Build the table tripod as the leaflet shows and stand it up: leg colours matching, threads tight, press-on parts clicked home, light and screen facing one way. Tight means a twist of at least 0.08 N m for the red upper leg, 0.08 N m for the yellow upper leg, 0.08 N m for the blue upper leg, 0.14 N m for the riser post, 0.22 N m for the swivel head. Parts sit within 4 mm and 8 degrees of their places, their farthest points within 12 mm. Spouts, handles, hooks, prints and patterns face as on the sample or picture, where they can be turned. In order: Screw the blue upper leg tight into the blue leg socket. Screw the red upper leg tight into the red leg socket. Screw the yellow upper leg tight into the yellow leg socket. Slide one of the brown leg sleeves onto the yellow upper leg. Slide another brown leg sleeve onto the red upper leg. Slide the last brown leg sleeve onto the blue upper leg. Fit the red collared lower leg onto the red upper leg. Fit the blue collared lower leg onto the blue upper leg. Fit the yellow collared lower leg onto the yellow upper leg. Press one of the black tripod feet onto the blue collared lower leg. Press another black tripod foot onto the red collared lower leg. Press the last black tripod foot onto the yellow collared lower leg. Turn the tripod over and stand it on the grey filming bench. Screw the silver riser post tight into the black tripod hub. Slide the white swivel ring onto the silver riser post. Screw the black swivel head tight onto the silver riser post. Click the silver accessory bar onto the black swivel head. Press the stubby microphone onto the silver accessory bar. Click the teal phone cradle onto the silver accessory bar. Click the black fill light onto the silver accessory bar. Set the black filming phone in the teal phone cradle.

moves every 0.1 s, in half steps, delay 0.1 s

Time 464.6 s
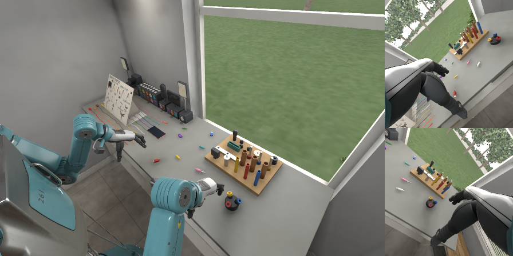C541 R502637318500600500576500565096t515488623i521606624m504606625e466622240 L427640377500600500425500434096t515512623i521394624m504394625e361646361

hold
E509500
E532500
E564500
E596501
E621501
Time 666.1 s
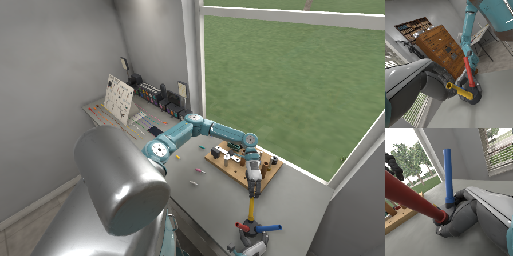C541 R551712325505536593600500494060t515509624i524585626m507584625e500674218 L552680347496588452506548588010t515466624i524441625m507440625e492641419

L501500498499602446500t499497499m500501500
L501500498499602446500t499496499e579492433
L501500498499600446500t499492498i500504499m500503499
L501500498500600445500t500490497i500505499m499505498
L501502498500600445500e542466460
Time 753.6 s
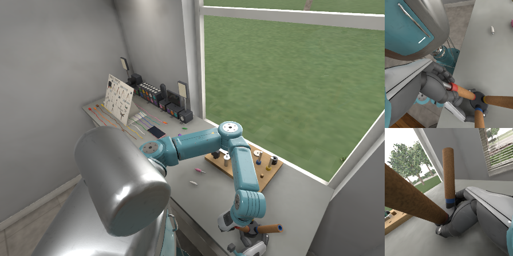C541 R551712325505536593600500495060t515509624i523585626m507583625e501674218 L530675316544588517588454513023t515473625i524437625m506434626e530623377

Lt500509500i500489500m500490499
Lt500507499i500491500m500492499
Lt500504500m500496500
hold
hold
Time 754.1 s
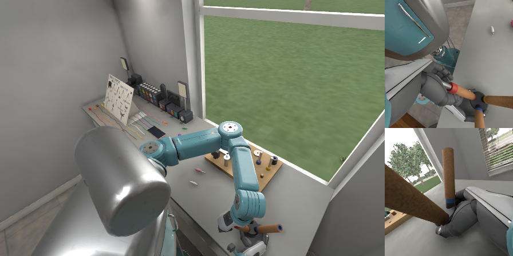C541 R551712325505536593600500495060t515509624i523585626m507583625e501674218 L530675316544588517588454513041t514482625i524426625m506425625e530623377

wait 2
L498498499
L494490498
L490480497
L484468494
L479458490e501470493
L476446488
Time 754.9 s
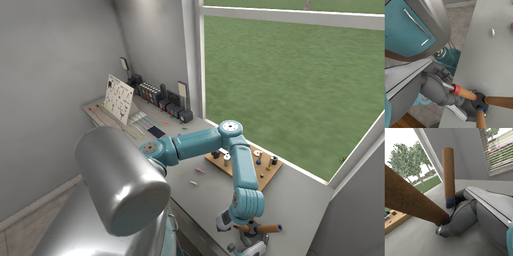C541 R551712325505536593600500495060t515509624i523585626m507583625e501674218 L528671316544588517588454513041t515482625i524426625m506425625e530621377

L469440487499498502500
L465448491496492502500
L466462500493484499500
L473480516487472500500
L484496534480460499500
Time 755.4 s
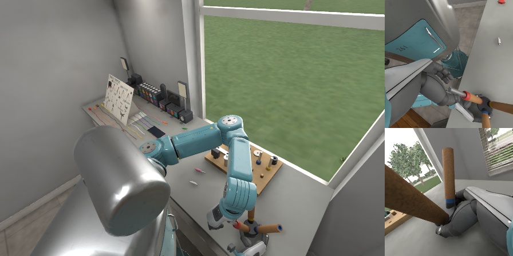C541 R551712325505536593600500495060t515509624i523585626m507583625e500674218 L519657313543589517587454520041t515482625i524426625m506425625e530613375

L501514554474444499500
L518526571472434499500e429530634
L536528584469426499500e401534642
L549526593467422501500e377534637
L558524598469420499500
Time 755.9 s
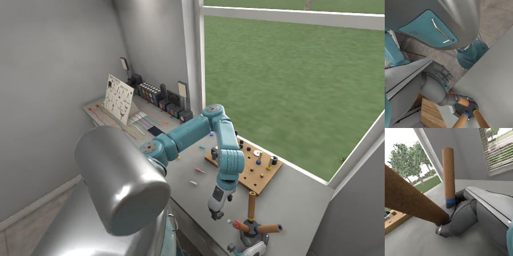C541 R551712325505536593600500495060t515509624i523585626m507583625e500674218 L521661329535592517561464571041t515482625i524426625m506425625e514619405

L563524599470420498500
L567522597472420499500
L570520597476418500500
L571516595479418500500
L572514594482418500500
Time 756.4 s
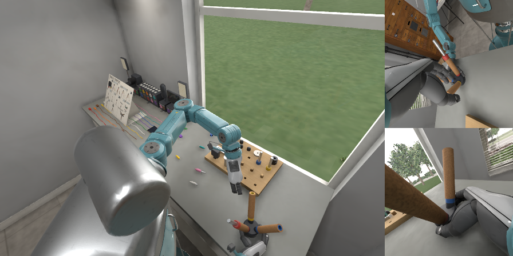C541 R551712325505536593600500495060t515509624i523585626m507583625e501674218 L538667355523596512493489599041t515482625i524426625m506425625e482624426

L574514592485416503500
L575514591486416504500
L575512591486416504500
L575512591486416504500
L576512589486416504500
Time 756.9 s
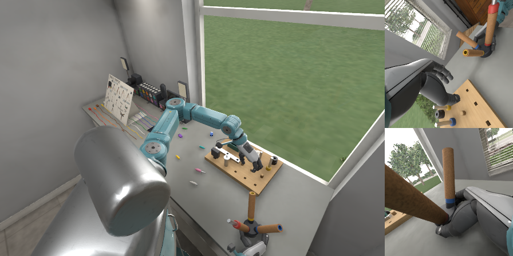C541 R551712325505536593600500495060t515509624i523585626m507583625e500674218 L557671380511599511425501566041t515482625i524426625m506425625e473623429

L576512589489416504500
L571514583489422504500
L564518573489430504500e543504487
L551518560493444502500
L539516544496458502500
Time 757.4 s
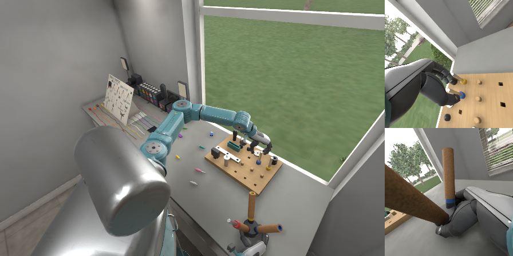C541 R551712325505536593600500495060t515509624i523585626m507583625e500674218 L575675403501600502400501498041t515482625i524426625m506425625e482625426

L524516524496472502500
L514514512500486500500
L505508504500494500500
L503502500
hold
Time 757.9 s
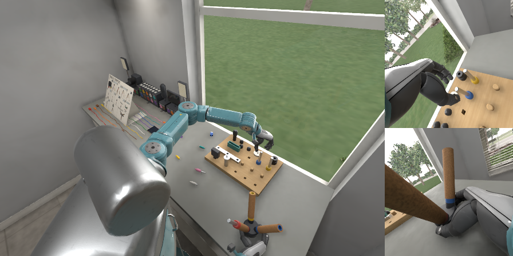C541 R551712325505536593600500495060t515509624i523585626m507583625e500674218 L581679410500600500403500474041t515482625i524426625m506425625e487627424

hold
L500504500
L500514500501502498500
L500528500
L498542499
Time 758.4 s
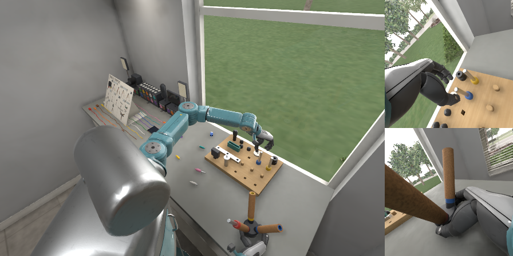C541 R551712325505536593600500495060t515509624i523585626m507583625e500674218 L581680410500600500403500475041t515482625i524426625m506425625e487627424

L501558498
L500568500502500501500
Rt500520498i500492500m499491499 L500570500
L500566500
L500554500
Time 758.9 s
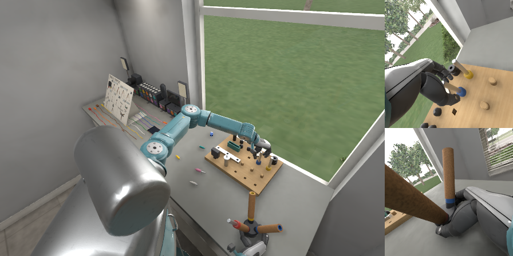C541 R551712325505536593600500495060t515509624i524585626m507583625e500674218 L581696410500600501403500475041t515482625i524426625m506425625e489631423

L500540500t501495500i500502500m500503500
Rt500521497i500490499m500489498 L500524500t501493500i500504500m500505500
L500512500t500493500i500504500m500505500
Rt500522497 L500506500t500495500i500504500m500505500
Rt500521498 Lt500495500i500504500m500505500
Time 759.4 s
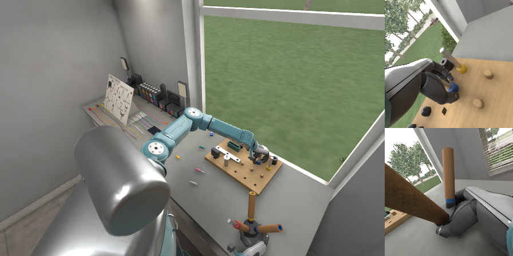C541 R551712325505536593600500495060t515509624i524585625m507584625e500674218 L581705410500600501403500475032t515476625i524429625m506430625e491634422

Rt500519498i499491500m499490499 Lt500495500i500504500m500505500
Rt500518498i499492500m499491499 Lt500495500i500504500m500505500
Rt500517499i499493500 Lt500500499i500504501m500501500
Rt500516499 Li500504500
Rt501517499i500492500m500491499 L500498500i500506500m500500499
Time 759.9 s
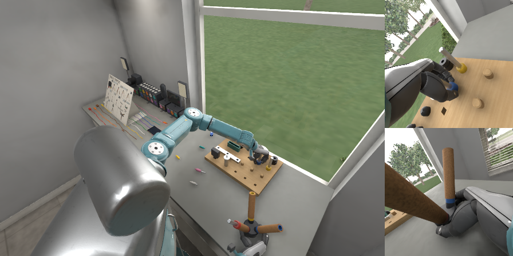C541 R551712325505536593600500495060t514509624i524585626m506584625e500674218 L581706410500600501403500475022t515471625i524434625m506434626e491634422

Rt501520498i500491500m500490499 L500492500t500498499i500502499m500502499
Rt501522497i499490499m500489498 L500482500t501487497i499505498m500506498
L500472500t502477493i498510496m500511496
L500466500t503471489i497514495m499514494
Rt501521498 L500464500t502475491i498512496m499512495
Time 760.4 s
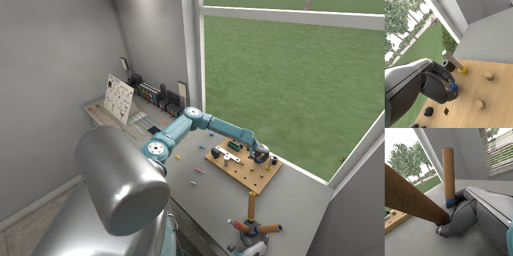C541 R551712325505536593600500495060t515509624i524585625m507584625e500674218 L582702410500600501403500475019t515471624i524437625m506436625e490633422

Rt501519498i500491500m500490499 L500470500t502481494i498510497m500509496
Rt501518498m500491499 L500480500
Rt500517498i500492500 L500490500
Ri499492500
hold
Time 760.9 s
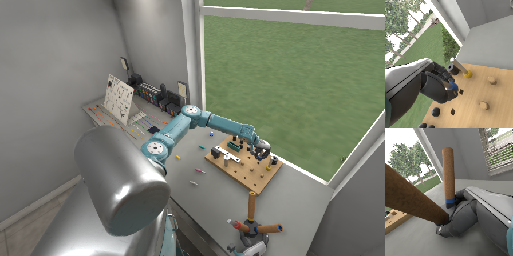C541 R551712325505536593600500495060t515509624i524585625m507584625e500674218 L582696410500600501403500475019t515470624i524437625m507436625e489631423

hold
Rt501519499i499491500 L498488499
Rt501519498 L500476494500502500500
Rm499490499 L499462483500504503500
Rt501521497i499490499m499489498 L499450470500506506500e510482498
Rt501523497i499489499m499488498 L499436452502508507500
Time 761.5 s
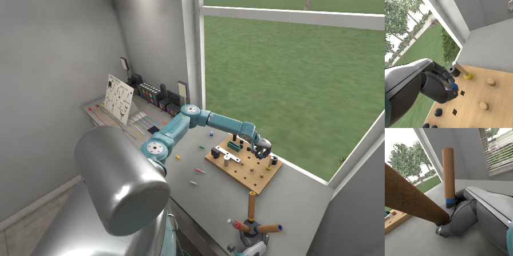C541 R551712325505536593600500495060t515509624i524585626m507584625e500674218 L581691408499600501403499476019t515470624i524437625m507436625e489630423

Rm500488498 L498430435503512508500
Rt501521498i499490500m500489499 L495428420505516512500
L497430408505518515500
Rt501519498i500491500m500490499 L497438400504518517500
L495446395503518515500t501481494m499510496
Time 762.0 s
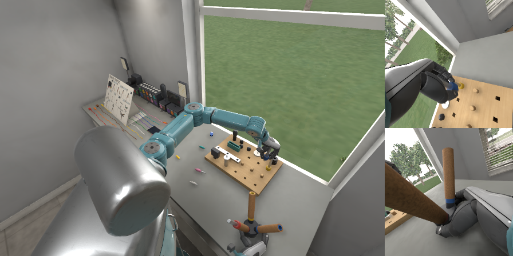C541 R551712325505536593600500495060t515509624i524585626m507584625e501674218 L580673390490599505401491488019t515470624i524437625m507436625e496626419

L495452393504518514500e562476453
L496460388505518515500t502480494e564474444
L496466385505518515500t502481494i499509497e566478436
L494474384504518514500e564482429
L496482383504518514500e559482422
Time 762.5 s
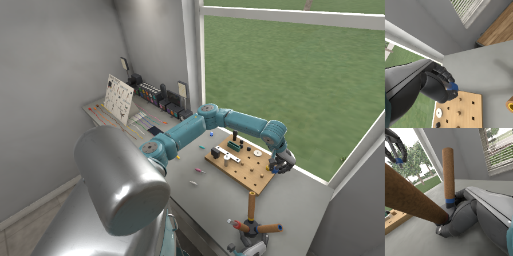C541 R551712325505536593600500495060t515509624i524585626m507584625e501674218 L578660361478597512403477504019t515470624i524437625m506436625e513620406

L496488383504518514500e556482414
L493500383504518514500
L494510384504518514500
L493520391504518514500
L493528401502516513500
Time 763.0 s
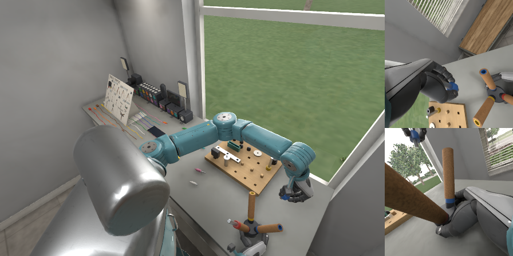C541 R551712325505536593600500495060t515509624i524585626m507584625e500674218 L577658333469593520408465517019t516470624i525437625m506436625e528617382

L490532423502512510500
L489532443502510507500
L489530467502506504500
L490526484
L493520496500502500500
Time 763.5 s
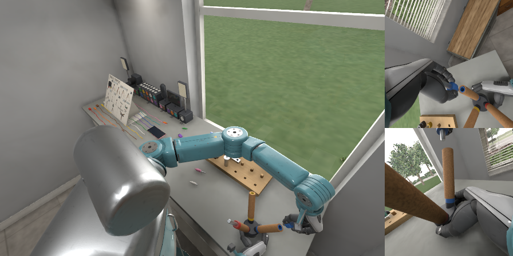C541 R551712325505536593600500495060t515509624i524585626m507584625e500674218 L574665311462589527415456527019t516470624i525437625m506436625e532620366

L496514502e500500506
L497506503
Rt501518498i499492499m499491498
hold
hold
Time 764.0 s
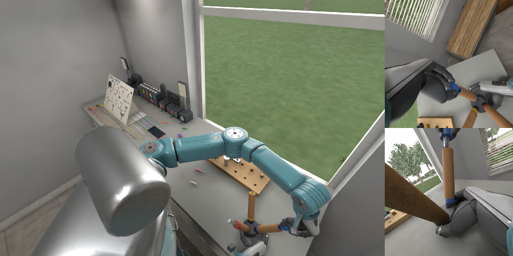C541 R551712325505536593600500495060t515509624i524585626m507584625e501674218 L573669311463589527415455528019t516470624i525437625m506436625e532621366

hold
L500502500500500503500
L500504500
Rt501517499i499492500m500491499 L500506497502500501500
L500506497503500503500
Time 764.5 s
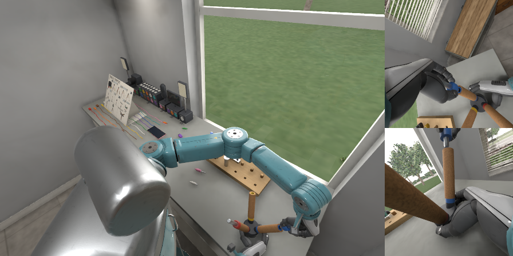C541 R551712325505536593600500495060t515509624i524585625m506584625e501674218 L573669311462588527416454528019t516470624i525437625m506436625e532621366

L500506500
Rt501519498i499491500 L499504502
Rt502521498m500490499 L497504503
Rt502522498i499490500m500489499 L496506502
Rt502522497
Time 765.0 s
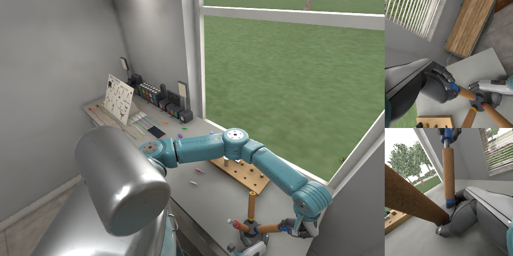C541 R551712325505536593600500495060t515509624i524585626m507584625e501674218 L572671311460587529416453527019t516470624i525437625m506436625e532622365

L499504502
hold
hold
hold
Rt501520498 L499502502
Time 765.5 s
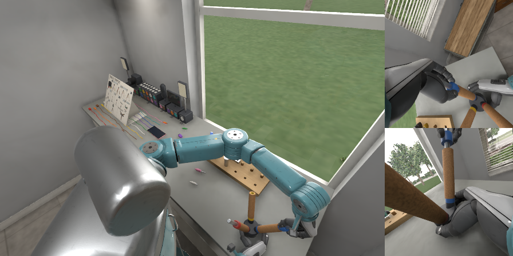C541 R551712325505536593600500495060t515509624i524585626m507584625e500674218 L572672311460587529416453527019t516470624i525437625m506436625e532623366

L497506503498498499500
L495512503
L493516505498500499500
L492518506
L492518506
